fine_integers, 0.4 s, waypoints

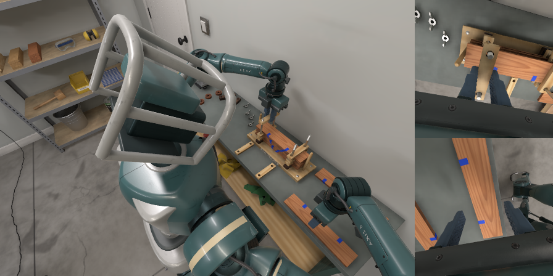R 362 -283 73, 0 0 -100, -100 -1 0, 68. L 491 96 159, -1 0 -100, 1 -100 0, 21. Base. Camera 6 -294 750, 27 59 -76, 84 -53 -11
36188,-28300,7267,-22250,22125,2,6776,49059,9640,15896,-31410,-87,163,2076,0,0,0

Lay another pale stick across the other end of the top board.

36222,-28309,7259,-22252,22126,2,6776,49097,9628,10760,-31428,-93,146,0,0,2,1
